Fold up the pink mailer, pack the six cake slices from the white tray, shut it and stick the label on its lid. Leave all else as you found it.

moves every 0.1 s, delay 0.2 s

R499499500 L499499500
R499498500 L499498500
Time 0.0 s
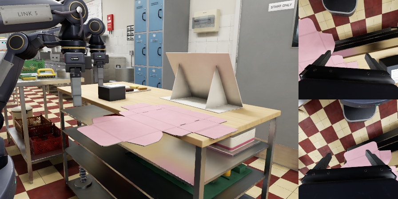C512 R444535402500600500464500593110e387489350 L440535491500600500465500593110e364496486

R499495500e501496500 L499495500e501496500
R499491500e500490500 L499490500e500490500
R499485500e500485500 L499485500e500485500
R499481500e500481500 L499481499e500481500
R499477500e501478500 L499477499e501479500
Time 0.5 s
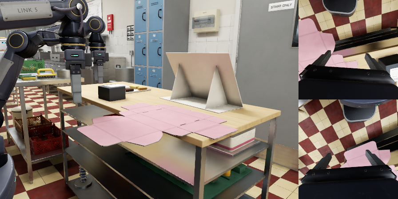C512 R444532402500600500464500593110e387488350 L440532491500600500465500593110e364494486

R499473500e501477501 L499473500e502477500
R499471499e501477501 L499471500e503478499
R499473499e501478501 L499473500e502479499
R499478500e500478501 L499478499e501479500
R499479500e500478501 L499479500e500479500
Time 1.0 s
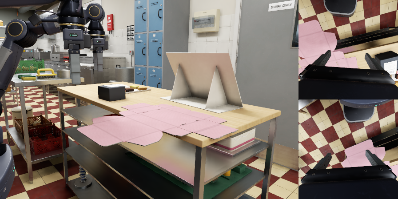C512 R444519402500600500464500593110e387477351 L440519491500600500465500594110e365483486

R499477500e501478500 L499477500e501478500
R499476500e501478500 L499476500e501478500
R499478500e501478500 L499479500e501479500
R499477500e500478501 L499477500e501478500
R499478500e500478500 L499478500e500478500
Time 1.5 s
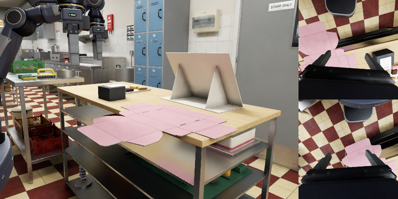C512 R444508402500600500464500593110e387466351 L440508491500600500465500594110e365472485

R499478500e500478500 L499477499e501479500
R499478500e500478500 L499477500e500478500
R499477500e501478501 L499477500e501478500
R499478500e500478500 L499478500e500478500
R499477500e500478500 L499477499e500478500
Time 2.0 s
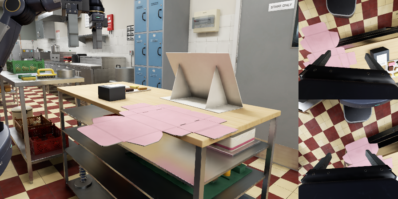C512 R444497402500600500464500593110e387454351 L440497491500600500465500593110e365461485

R498477500e500478500 L498478499e500479500
R499477499e501479500 L498478500e501479500
R499477499e501478500 L499477500e501479500
R499478500e501478501 L499477500e501479500
R499479500e500478501 L499479500e501478500
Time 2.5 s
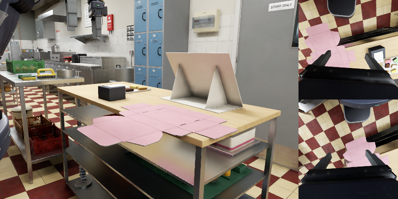C512 R444485402500600500464500593110e387443351 L440485491500600500465500593110e365449485

R499478500e500478500 L499478500e500478500
R498477500e501477500 L499477499e501478500
R499476500e501477500 L499476499e501478500
R499479500e500478500 L498479500e500478501
R499482500e500478500 L499482500e499478501
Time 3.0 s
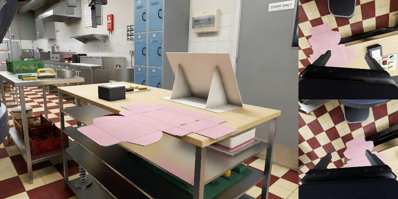C512 R444474402500600500464500593110e387432351 L440474491500600500465500594110e365438485

R498487500e500482500 L499488500e499482501
R499492499e500490500 L499493500e500490500
R499497499
hold
hold
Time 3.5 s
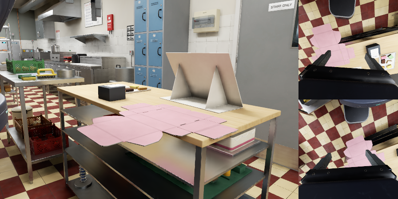C512 R444468402500600500464500593110e387422350 L440468491500600500464500593110e364428486

hold
B501501499
B507505495
B515512489
L500500502 B525520482
B534526477
B542532471
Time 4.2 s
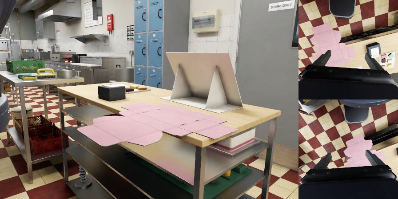C512 R446467403500600500466500594110e388422353 L443467492500600500466500594110e367428488

B548537466
B552540464
B555542462
B556542461
B556542461
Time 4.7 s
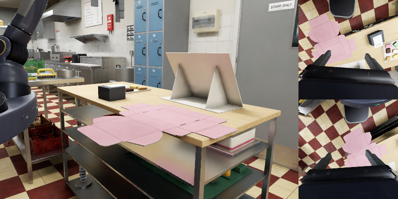C512 R459467414500600500476500597110e396422370 L465467504500600500476500597110e390428507

B552539464
B547535467
B542532470
B534526476
B524519483
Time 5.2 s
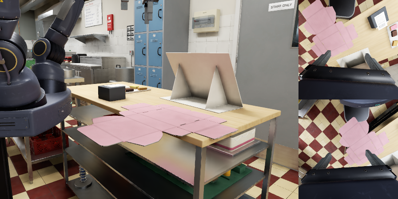C512 R478467426500600500489500599110e409422390 L496467514500600500489500599110e421428527

B515512489
hold
hold
hold
hold
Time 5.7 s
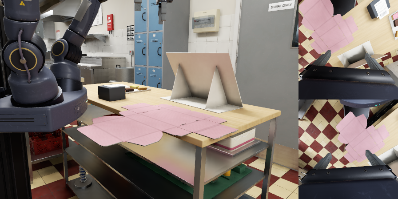C512 R486467430500600500494500600110e415422398 L509467517500600500495500600110e435428534

hold
hold
hold
L500500501501501500460
L508506506503507498460
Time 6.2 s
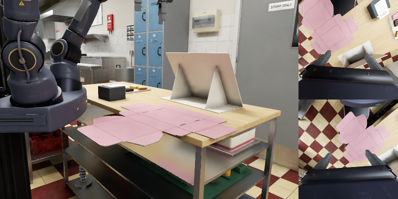C512 R486467430500600500494500600110e416422398 L509467516500600500494500600110e435428534

L519513511507515497460
L530520518511523495500
L538524522515528493461
L541527525516531492500
L542528526517533492500
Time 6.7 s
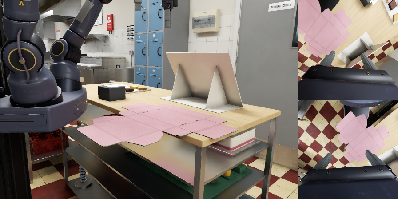C512 R486467430500600500494500600110e416422398 L518474522506599511518489598077e439430533

L543528527517534492500
L542527525516533492500
L535523521513528493500
L527521517511522494500
L519519513506512496500
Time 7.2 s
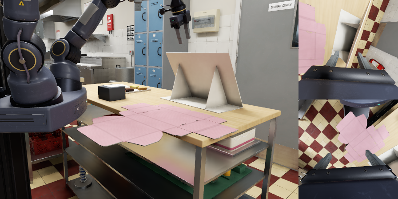C512 R486467430500600500494500600110e415422398 L540488534530591527563459566060e445435534

L513519510502505498500
L508513505
L503506502
hold
hold
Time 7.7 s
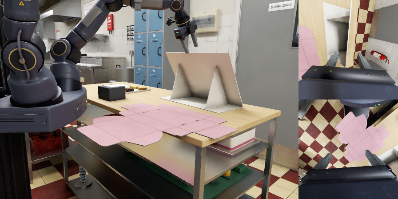C512 R486467430500600500494500600110e415422398 L549497539538588528571452552060e449438536

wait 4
L497498500
hold
hold
hold
L503508502500500500480
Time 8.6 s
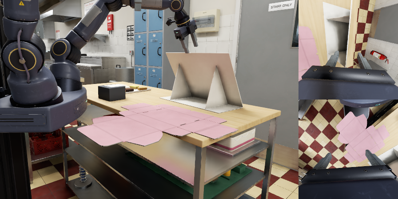C512 R486467430500600500494500600110e415422398 L548497539539588528570452552060e449438537

L507517505
L511525508
L512527509
L511524508
L508519506
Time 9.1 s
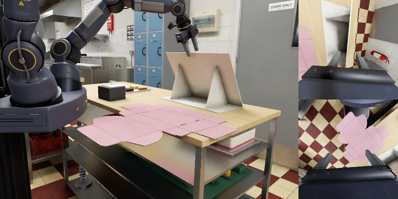C512 R486467430500600500494500600110e415422398 L551503541538588528571452552042e452441537

L504511503
hold
L499499500
hold
L499499500501499500460
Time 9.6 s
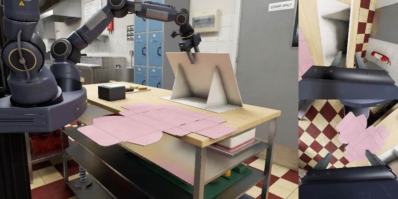C512 R486467430500600500494500600110e415422398 L555511543538588528571452552040e456445537

hold
hold
hold
hold
hold
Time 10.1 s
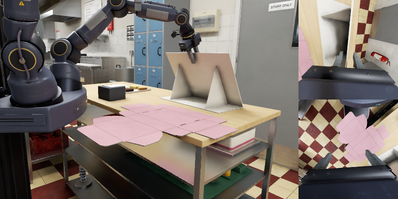C512 R486467430500600500494500600110e415422398 L555511543538588530570452553024e456445537

hold
L498500500499500500500
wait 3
L499500500499500500500
R502505500500499500460 L499496500
R507516500500496500460 L499489500
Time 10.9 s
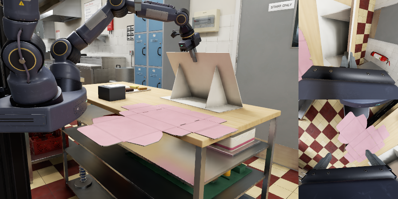C512 R486467430500600500494500600110e415422398 L555511543539587530570451552003e456445537

R513529500501493500460 L497483506
R518539499501491500462 L494482515
R521545499501490500500 L489486528501499499500
R522547499501489500500 L484492540
R522548499501489500500 L481496549500498499500
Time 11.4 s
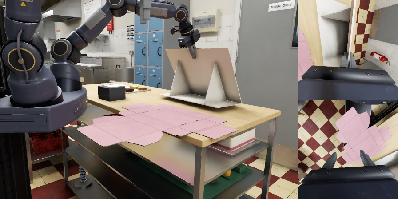C512 R492480430499600501484499599070e419423399 L554506547538588529570452553003e454444538

R521546500501489500500 L480498550
R522547499502489500500 L481498551501498500500
R522546499502489500500 L481499550
R522548498501489500500 L481498551501498500500
R522547499501489500500 L480498550
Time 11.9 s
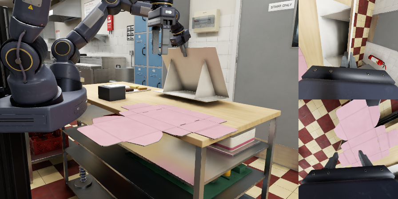C512 R504505429498600503465496594065e432427400 L546505572538588530569452554003e446440549

R522546499501490500500 L483501542501498499500
R522546499501490500500 L487507530
R522546498501489499500 L493512517
R523547498502489499500 L496514508
R520541498501491500500 L498511501500500500500
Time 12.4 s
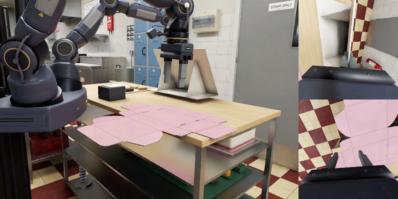C512 R516529429496600504448494585065e449436402 L538508593538587531568451555003e441440558

R515532499501493500500
R509520500501495499500
R504510500
L499499499
hold
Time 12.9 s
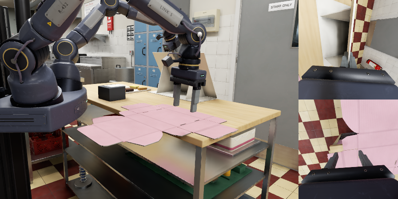C512 R524546428495600506437493577065e462448402 L538511594537587532567451555003e441441559

hold
L499500499499500500500
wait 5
R499499499
hold
hold
L499500499499500500540
L499500499499500500540
L499500499499500500540
L499500499499500500540
L499499500499500500540
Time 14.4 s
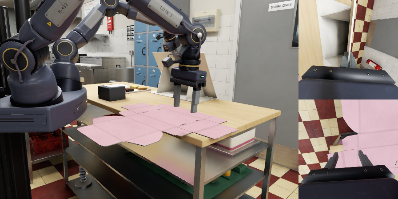C512 R524547428496600506437493577065e463448402 L538511594538587532567451555003e441441559

R498499500 L499499500499500500538
hold
hold
hold
hold
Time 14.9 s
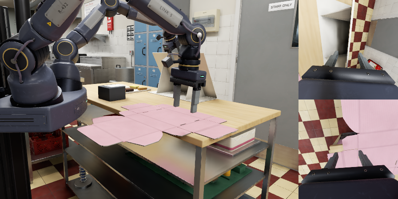C512 R524546428496600506437493577065e463448402 L538512594537588531568452556065e441441559

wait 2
L496492497
L492482494
L484469487
L475460478
L465462466498497500500
L457478456495492501500
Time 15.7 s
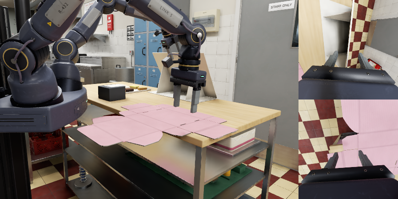C512 R524547428496600506437493577065e463448402 L534503590537588531567452556065e437438558

L452494448492488502500
L451504445491487502500
L451510444491487502500
L452512444491487502500
L456518444490483503500
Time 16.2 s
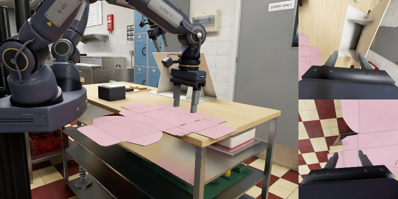C512 R524547428496600506437493577065e463448402 L511497567532591527558459571065e418426552

L462525443489477503500
L469532443488471503500
L473538443488468503500
L476540445488467503500
L477540447488468502500
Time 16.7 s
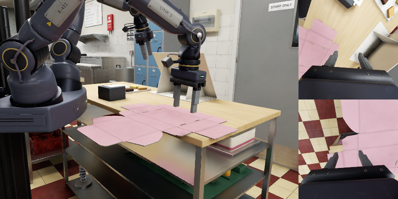C512 R524547428496600506437493577065e463448402 L492509538519596520527476593065e410423549

L477540447488467502500
L478539450488468502500
L477540450487467502500
L477540452487467502500
R499504500 L479539457489471502500e527508482
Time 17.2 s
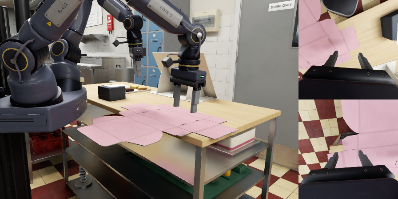C512 R524547428496600506437493577065e463448402 L480529512507599508472495596065e421424542

R499514501 L484536467492478501500
R498526502500499500500 L490540477494486501500
R497536502 L494549483497493500500
R497537502 L496551489
R498531502 L498541493
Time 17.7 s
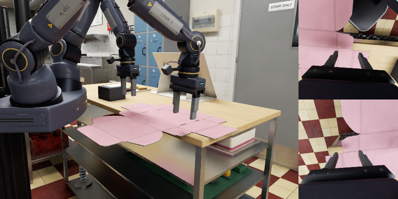C512 R524554429496600506436493577065e465451403 L472550494504600495436506577065e435428531

R498518502 L500525497
R498508501 L500511499
hold
hold
hold
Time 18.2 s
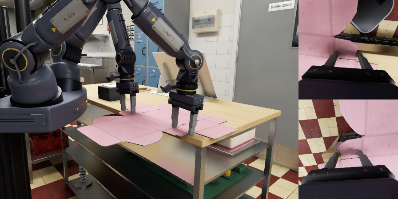C512 R523565429496600506436493577065e469457404 L472566492504600495436506576065e447436519

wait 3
R499499501 L500500501
hold
hold
R499499501
hold
R499500501 L499500500
R497502503499500500500 L502502498
R496504506 L504504496
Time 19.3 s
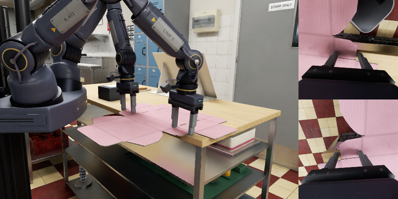C512 R523565429496600506436493577065e469457404 L472566492504600495436507576065e447436519

R496504506 L504504495
R497502505 L504503496
R500501507 L507502499498501499500
R504501509 L510501502
R510501513 L514501509
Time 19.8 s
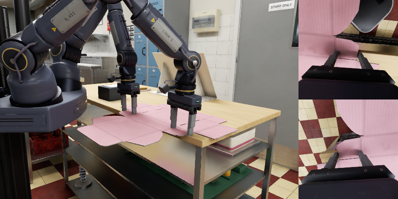C512 R523566431497600504437495577066e470456405 L473566491503600497436504576066e449437518

R513501515 L517501512
R513501516 L516501512
R510501514 L513502509
R503501510 L509502504
R498501508 L508502500
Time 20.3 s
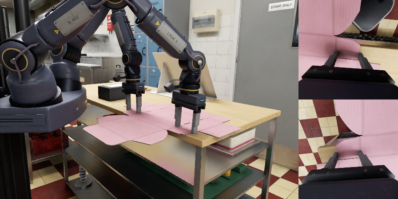C512 R527566435496600504437495577066e472460409 L478566494502600495436505576065e451439523

R496501507
R496500507 L506500499
R496497507 L506498499
R495495506 L505495498
R495492506 L504492497
